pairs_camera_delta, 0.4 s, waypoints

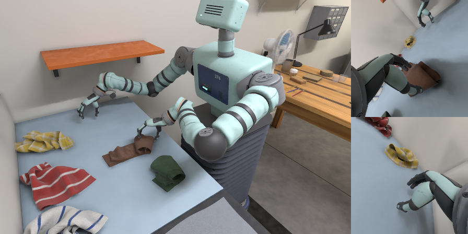R -431 -8 1056, -14 88 46, -81 16 -56, 53, tips 12 7 104, 18 72 105, 3 72 105. L -117 84 910, -31 82 48, 94 19 28, 57, tips 13 -5 104, 18 -74 105, 3 -74 105. Base. Camera 1414, 3 -84 -53

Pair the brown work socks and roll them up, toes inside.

R: grip=+1 thumb thumb_x=+0 thumb_y=+0 thumb_z=+0 index index_x=+0 index_y=+0 index_z=+0 middle middle_x=+0 middle_y=+0 middle_z=+0 | L: position x=+0 y=+22 z=+15 rotation rx=+0.0 ry=-0.2 rz=+1.0 grip=+1 thumb thumb_x=+0 thumb_y=+1 thumb_z=+0 index index_x=+0 index_y=+0 index_z=+0 middle middle_x=+0 middle_y=+0 middle_z=+0 | base forward=+0 left=+0 turn_left=+0.0
